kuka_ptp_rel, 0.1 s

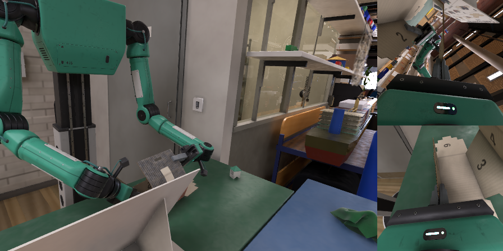R joints 13 8 -32 68 -109 69 85, 464 28 37, -16 80 -58, 98 21 2, 1. L joints 7 5 14 65 96 -101 24, 497 173 153, 9 -99 10, 64 14 76, 1. Torso joints 893. Base. Camera 1081 -341 488, -69 69 -24, 69 72 7

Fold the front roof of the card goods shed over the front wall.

R: GRIP(0.0)
L: PTP_REL {A1 -0.22, A2 0.07, A3 -0.24, A4 0.05, A5 -0.48, A6 -0.15, A7 -4.52}
L: GRIP(0.0)
